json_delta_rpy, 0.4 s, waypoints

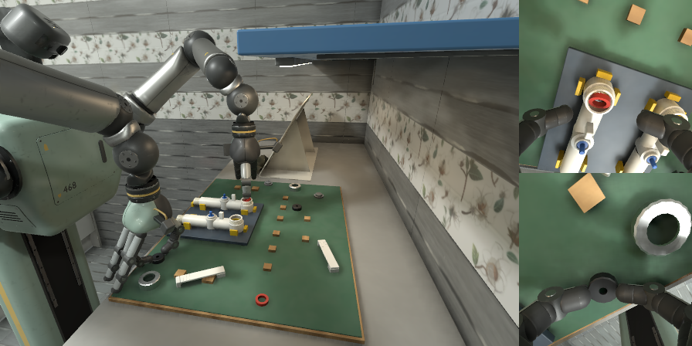R 367 -111 16, 0 0 -100, -49 -87 0, 20, tips 0 -21 129, 23 93 137, 0 16 130, -23 89 140. L 511 106 81, 3 -9 -100, 26 -96 9, 54, tips 0 36 134, 23 -101 131, 0 -36 136, -23 -103 129. Base. Camera 684 -533 397, -20 91 -37, 98 20 -2

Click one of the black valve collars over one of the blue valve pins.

{"right": {"position": {"x": 0.2, "y": 0.3, "z": -0.4}, "rotation": {"roll": 0.1, "pitch": 0.0, "yaw": 0.0}, "grip": 0.04, "thumb": {"thumb_x": 0.0, "thumb_y": 2.4, "thumb_z": -1.4}, "index": {"index_x": 0.0, "index_y": -1.8, "index_z": 1.3}, "middle": {"middle_x": 0.0, "middle_y": -5.0, "middle_z": -2.4}, "ring": {"ring_x": 0.0, "ring_y": 2.7, "ring_z": -1.5}}, "left": {"position": {"x": 7.1, "y": -19.4, "z": 7.7}, "rotation": {"roll": -7.9, "pitch": -2.1, "yaw": 0.2}, "grip": 0.54, "thumb": {"thumb_x": 0.0, "thumb_y": 7.0, "thumb_z": 9.6}, "index": {"index_x": 0.0, "index_y": -1.6, "index_z": -1.3}, "middle": {"middle_x": 0.0, "middle_y": -7.0, "middle_z": 9.1}, "ring": {"ring_x": 0.0, "ring_y": -0.2, "ring_z": 0.1}}, "base": {"forward": 0.0, "left": 0.1, "turn_left": 0.0}}
